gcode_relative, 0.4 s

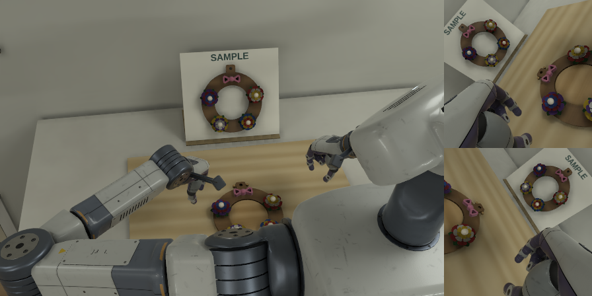R 480 -88 121, 0 0 -100, 87 50 0, 20, tips 15 22 124, 15 72 126, 7 43 74, -10 40 66, -22 39 59. L 458 236 118, 0 0 -100, -86 50 0, 17, tips 15 -24 124, 15 -69 125, 7 -43 74, -10 -41 65, -22 -39 59. Base. Camera -257 317 1006, 69 -13 -71, -16 -99 3

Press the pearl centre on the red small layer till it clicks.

T1 G91 G1 X0.0 Y0.0 Z0.0 A0.0 B0.0 C0.0 S20.6
T2 G91 G1 X17.8 Y45.4 Z1.5
